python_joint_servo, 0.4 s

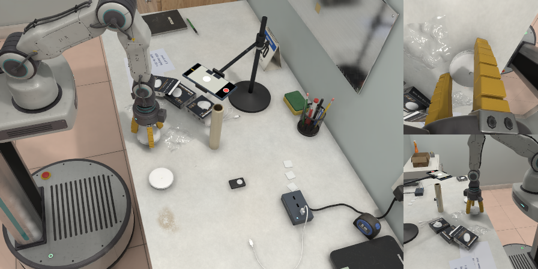R joints 18 54 123 3 43, 386 -105 31, 0 0 -100, -88 -48 0, 78. Torso joints 530. Camera 273 -980 1123, 21 59 -78, 96 -28 4
arm.servo_j([0.312, 0.942, 2.147, 0.054, 0.755])
arm.gripper.move(0.078)
torso.move(0.530)

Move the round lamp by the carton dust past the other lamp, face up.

arm.servo_j([0.292, 1.018, 2.126, 0.003, 0.751])
arm.gripper.move(0.089)
